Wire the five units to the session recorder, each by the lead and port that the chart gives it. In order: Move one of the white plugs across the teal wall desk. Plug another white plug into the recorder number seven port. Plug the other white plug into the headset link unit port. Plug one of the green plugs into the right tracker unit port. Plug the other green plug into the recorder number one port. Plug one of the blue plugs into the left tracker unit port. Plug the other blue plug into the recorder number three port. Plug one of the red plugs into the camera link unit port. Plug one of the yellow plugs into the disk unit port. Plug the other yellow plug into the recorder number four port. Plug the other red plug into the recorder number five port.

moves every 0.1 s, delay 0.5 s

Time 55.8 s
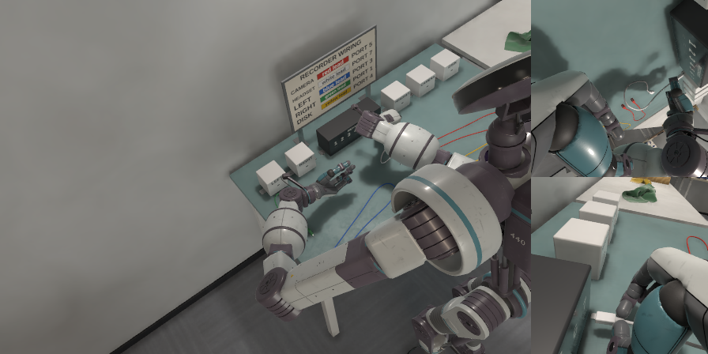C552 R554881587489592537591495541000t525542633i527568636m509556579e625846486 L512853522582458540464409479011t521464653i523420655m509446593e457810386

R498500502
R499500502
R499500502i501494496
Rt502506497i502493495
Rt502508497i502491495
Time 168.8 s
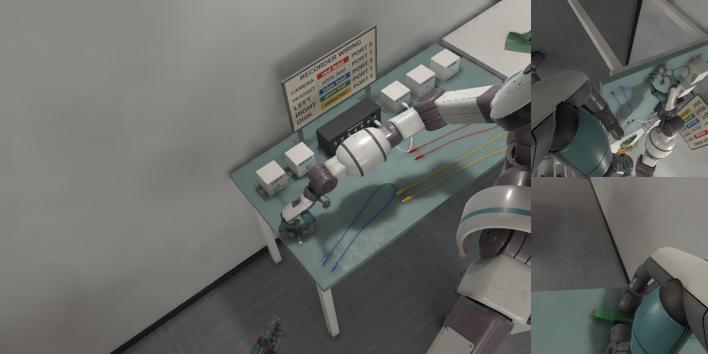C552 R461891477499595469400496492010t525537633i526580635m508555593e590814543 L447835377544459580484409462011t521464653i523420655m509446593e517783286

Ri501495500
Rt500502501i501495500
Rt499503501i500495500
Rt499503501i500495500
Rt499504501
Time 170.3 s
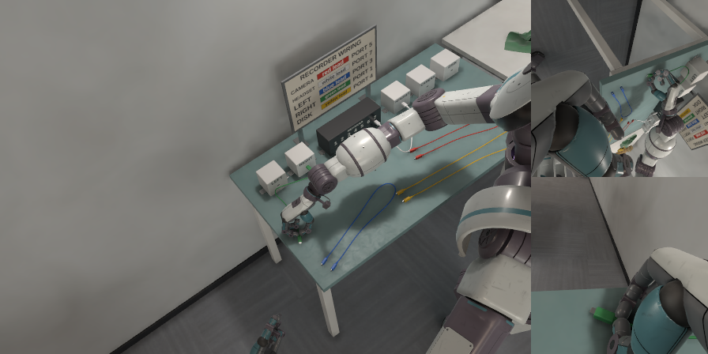C552 R461891477498595469400496492000t525545632i528564635m508554589e590814543 L447835377544459580484409462011t521464653i523420655m509446593e517783286

R500501499
R500498499
R501493500500498500500t501511496m500501498
R503487501500495501500t500508497i501493496
R506484503500491501500t500505498i501495497
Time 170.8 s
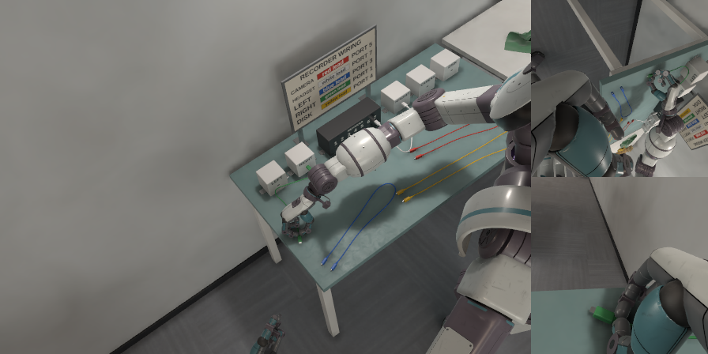C552 R461891477498595469400496492000t525545632i529564635m509555583e590814543 L447835377544459580484409462011t521464653i523420655m509446593e517783286

R509484503500488501500e496479517
R510485504500485501500t500506498i501494497
R511486505501482500500t500507497i501493496
R513487505501481500500t500508496
R513487504500481501500t501509496i502491495
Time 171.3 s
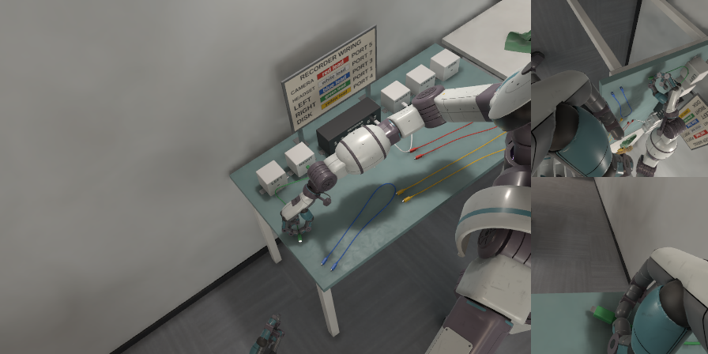C552 R462887477499595470401495487000t525545633i528564636m509556579e590813544 L447835377544459580484409462011t521464653i523420655m509446593e517783286

R513489504500481500500t501510495i502490494
R512489506501481500500t501511495i502489493
R512491506501481501500
R513495506501481501500e495495502
R513496505501481500500e493495501
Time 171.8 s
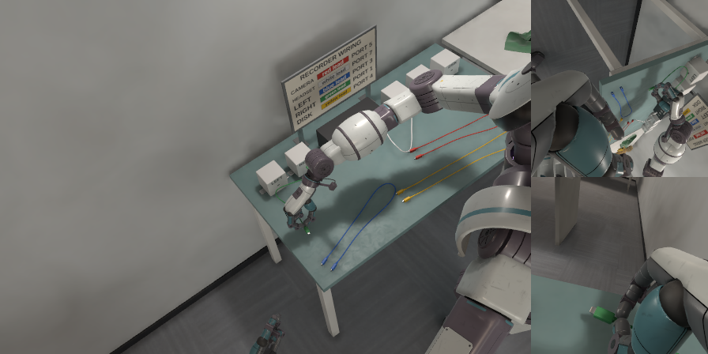C552 R468879479506596473409494458000t524545633i528564636m509556579e588802552 L447835377544459580484409462011t521464653i523420655m509446593e517783286

R513495505501480500500t503512494e493495499
R513494505501480500500
R513495506501481500500
R513496506501481500500
R513496507501481500500
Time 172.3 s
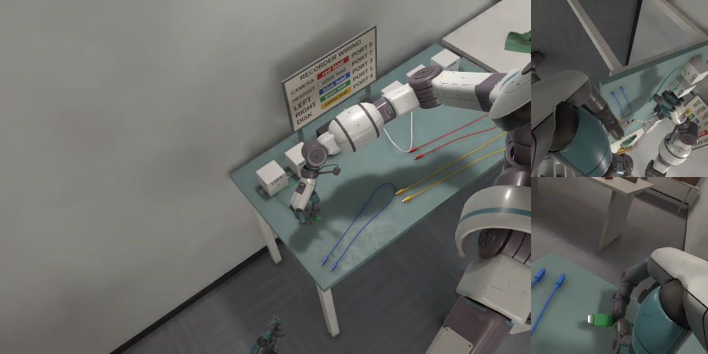C552 R476875482512597479429493430000t522546634i533562635m509556579e588799555 L447835377544459580484409462011t521464653i523420655m509446593e517783286

R512496507501481500500
R512498508501481500500
R512499508501480501500e489492499
R512499509502480501500
R512499510502481500500
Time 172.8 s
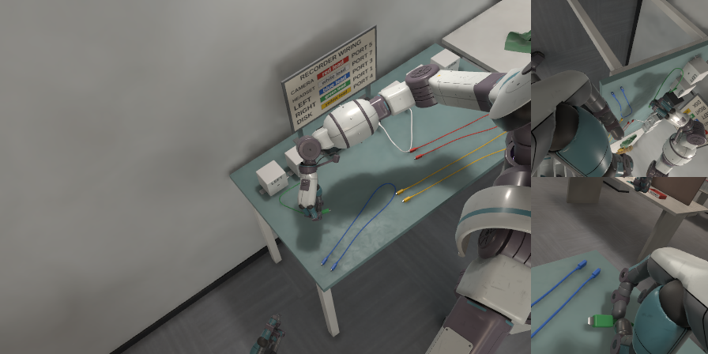C552 R484872486517598487462494408000t522546634i533562635m509556579e584797554 L447835377544459580484409462011t521464653i523420655m509446593e517783286

R512500510502481500500
R513501510502481500500
R513501511502481500500
R512500511501481500500
R512500511501481501500 L500500501
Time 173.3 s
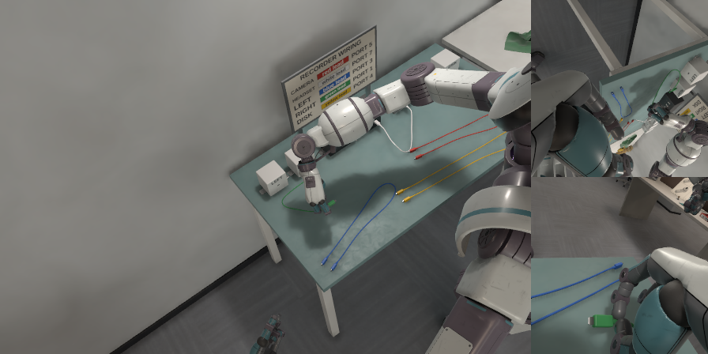C552 R489871491518598495493496400000t522546634i533562635m509556579e581794554 L447835377544459580484409462011t521464653i523420655m509446593e517783286

R511500512502480501500e493491500 L502501505500501500500
R511500513502480500500e492490500 L504502512
R510499514502481500500 L507504523500503500500
R510501515502481500500 L510506533500504500500
R509501516502481501500 L513507543500506500500
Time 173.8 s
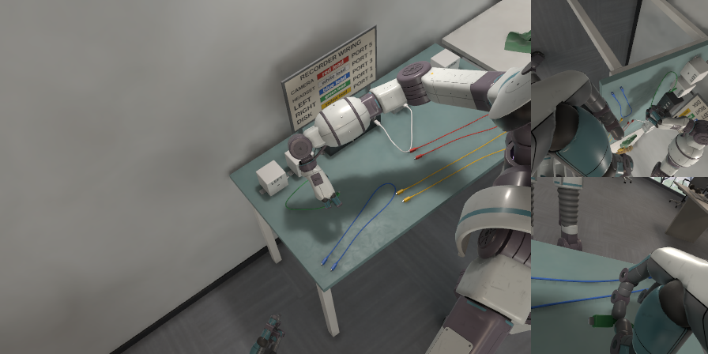C552 R496872497516599503528498404000t522546634i533562635m509556579e577792553 L447835377544459580484409462011t521464653i523420655m509446593e517783286

R509500516502481501500 L514508549500506500500
R510500516502481501500 L515509553500506500500
R509500516502481501500e498490504 L516509553500507500500e488516524
R510501516502481500500 L516508552500507500500
R509500517502481500500 L515508552499506500500
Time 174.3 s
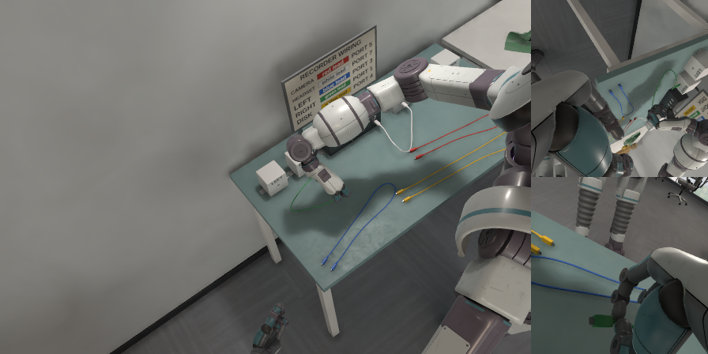C552 R502872506511599511562502422000t522546634i533562635m509556579e575788554 L452837391549459577482409463011t521464653i523420655m509446593e515788291

R509502517502482501500 L516509552499506500500
R508503519502482501500 L516508552500506501500
R508504519502482501500t503510495i497492495 L516508553500506501500e488515535
R507505520502482501500t503511495 L516508553500507500500e487513538
R507505521502481501500t503512494i497491494 L515506552500507500500
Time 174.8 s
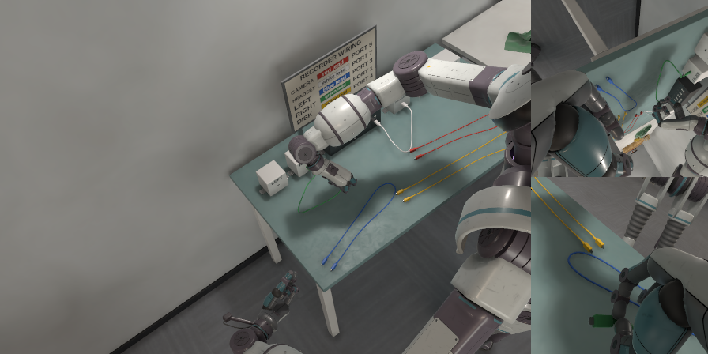C552 R506872514505599516584505446000t522546634i533562635m509556579e575784556 L460842416557459571477409465011t521464653i523420655m509446593e510796302

R507506521502481501500 L516508552499506500500
R507505522502482501500 L516507553499506500500
R508505522501482501500e508490510 L516506552500506500500
R508505523501482501500t506508496i502492495 L516506550500506501500
R507505525502482501500t505505498i501495497m500500502 L515507548500505501500e492506543
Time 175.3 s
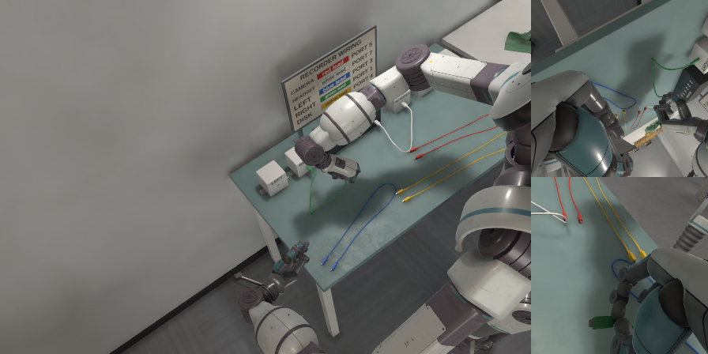C552 R510874524496598519597508478000t522547634i534562635m509556579e577781559 L469846444566459563473409468011t521464653i523420655m509446593e504806321

R506504527502482502500t505504498m500499504 L514508546499504500500
R506503526502482502500m500499506 L514509545499504500500
R507503524501484501500m500499505 L514510544500504500500
R506502521501487501500 L513508542500503500500
R503501515501491501500 L512508537499502500500
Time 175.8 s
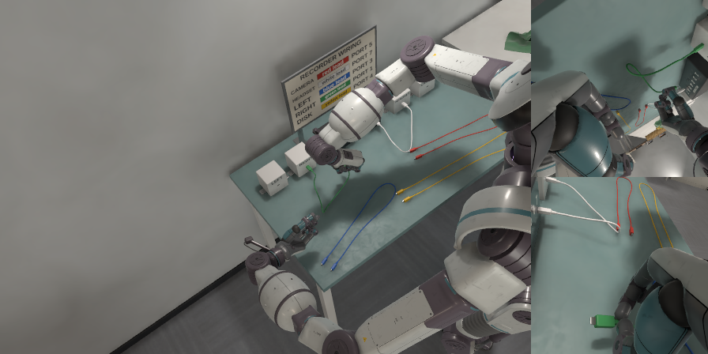C552 R514877537488598518599510512000t520547633i529563635m509556579e582776564 L478850471573459555470409472011t521464653i523420655m509446593e500813345

R502501508501494501500m500500501 L510507531499502501500e500499532
R501500503 L507504522500502501500e499497523
R500500501m500500499 L504502513
L502503506
Rm500501498
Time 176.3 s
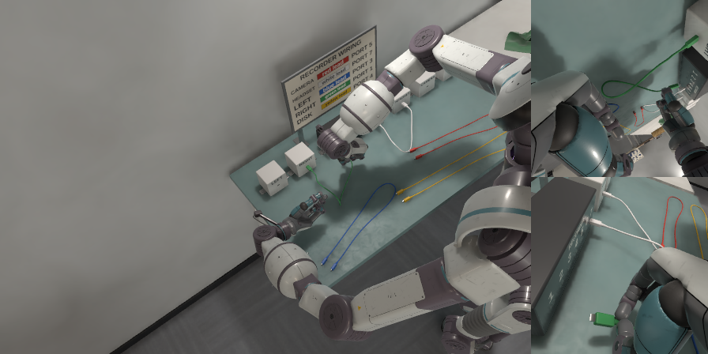C552 R517878549481597516591512540000t520546633i528563635m509554585e590772570 L486855494577459549467409474011t521464653i523420655m509446593e500816369

hold
hold
R499502501499502500500
R498504504498504499500
R496507507497508499500
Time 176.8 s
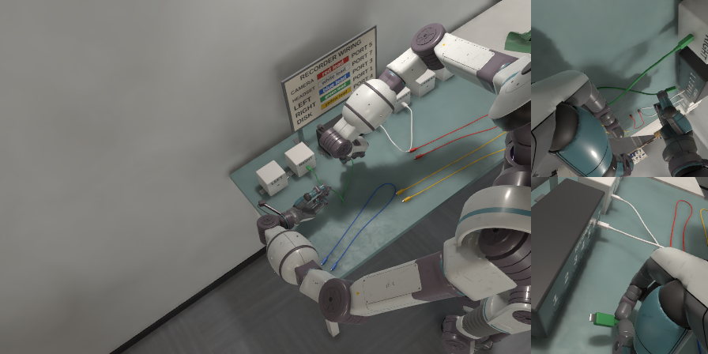C552 R517878551479597516589512544000t520546633i528563635m509554585e592771571 L489857503578459547467409475011t521464653i523420655m509446593e500816380

R495510508496511499500 L500500500
R495511509496511499500
R494510510496510500500
R495507510497508500500m500500501
R496505507498505500500
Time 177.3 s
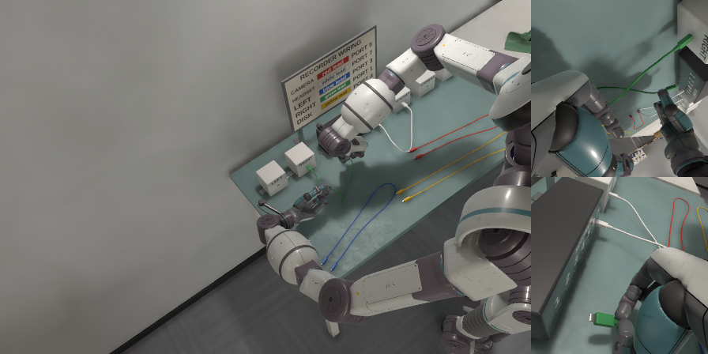C552 R516879552481597515591512540000t520546633i528563635m509555584e592771570 L489857503578460548468409475011t521464653i523420655m509446593e500816380

R497503504m500499502
R498501503
Rm500500499
hold
R500500500
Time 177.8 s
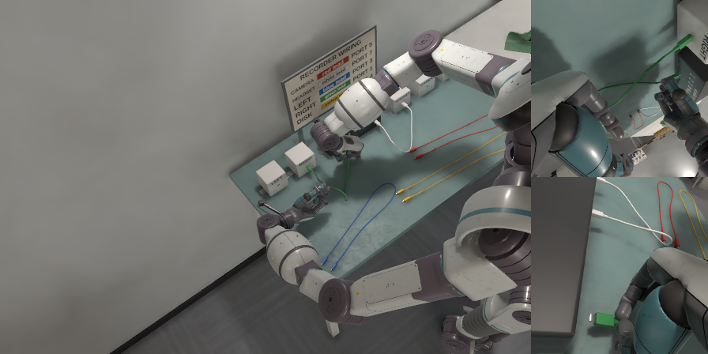C552 R514885557484598511597513522000t520546633i528563635m509555584e590775568 L489857503578460548468409475011t521464653i523420655m509446593e500816380

Rm500500499
R499500500
R497499502
R496498505
R497499505
R498500504
R498500502
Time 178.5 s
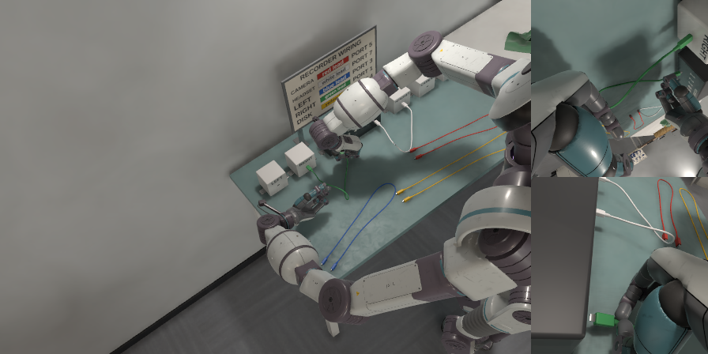C552 R513885558484598511597513521000t520546633i528563635m509555584e589776568 L489857503578459548468409475011t521464653i523420655m509446593e500816380

R498499502
R499500502
R499500502
R499500502
Rm500500501
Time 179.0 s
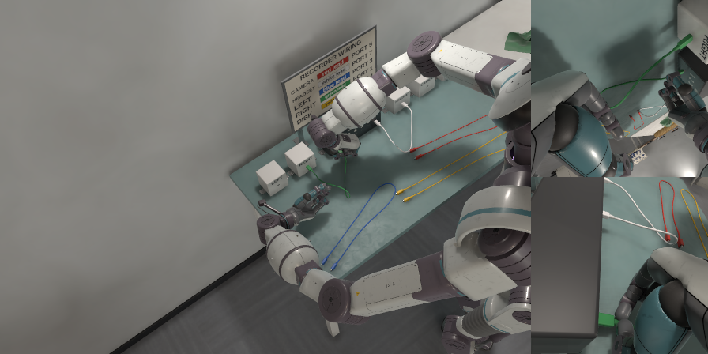C552 R511885560484598511597513521000t520546633i528563635m509555583e588775567 L489857503578459548468409475011t521464653i523420655m509446593e500816380

hold
Ri501496497m500500502
hold
R499499502m500500502
R499498504
R499498505
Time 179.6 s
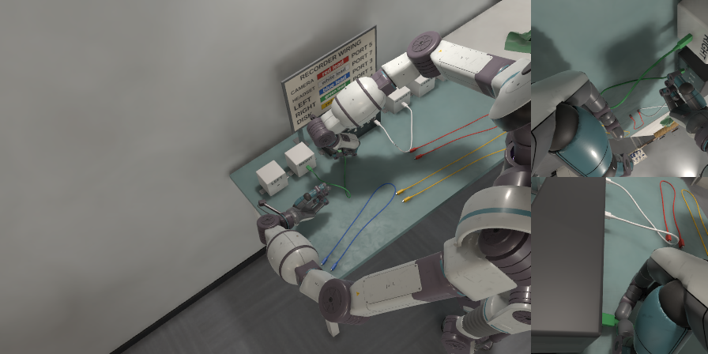C552 R511885560484598511597513521000t520546633i528563635m509555584e588775567 L489857503578459548468409475011t521464653i523420655m509446593e500816380

R499498505
R499498505
R498498505t504506497i501493496m500500499
Re498495500
Rt505508497i502492496m500500498
hold
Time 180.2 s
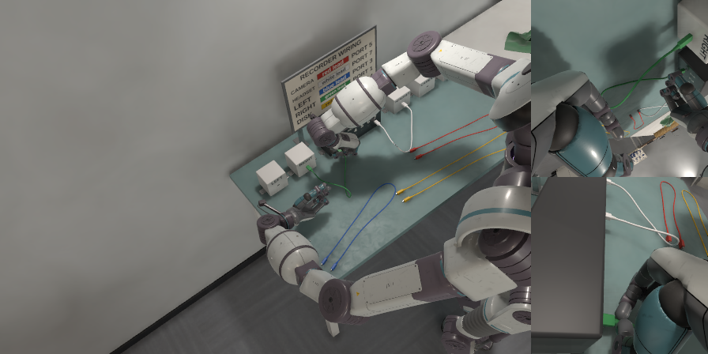C552 R511884561484598511597513521000t520546633i528564635m509554586e588775567 L489857503578459548468409475011t521464653i523420655m509446593e500816380

Rt505509496i502491495m500500498
hold
Ri500490494m500501498
R498498504t505509495i500490493m500501498
R498498505
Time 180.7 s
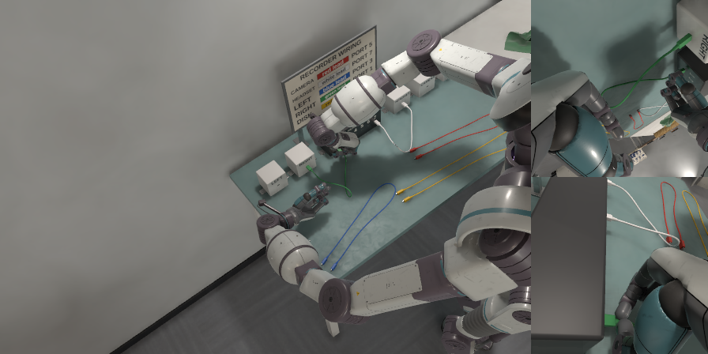C552 R511884561484598511597513521000t520547634i529564636m509555585e588774568 L489856503578460548468409475011t521464653i523420655m509446593e500816380

R498498506t506511495i503489493m500500498
R497497507
R497497507
R497498507i503488492m500500498
Rt506508496i502490494m500500499
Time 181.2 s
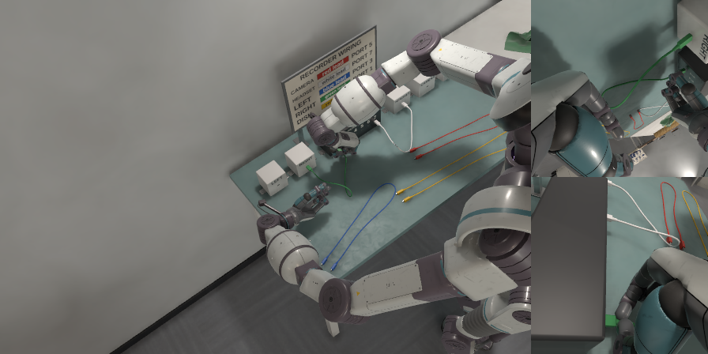C552 R511884561484598511597513521000t519547634i528564636m509556582e588774568 L489857503578459548468409475011t521464653i523420655m509446593e500816380

Rt506505498i502493496m500500501
R496498506t506504498i501494496m500499504
Rm500499505
hold
R496499505m500500503
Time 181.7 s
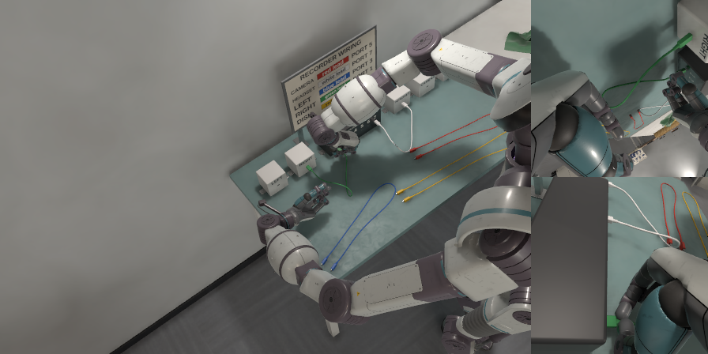C552 R511883562484598511597513521000t519548634i528564636m509555579e588774568 L489856503578460548468409475011t521464653i523420655m509446593e500816380

R495498506
R494498506
hold
R495498507
R496499506
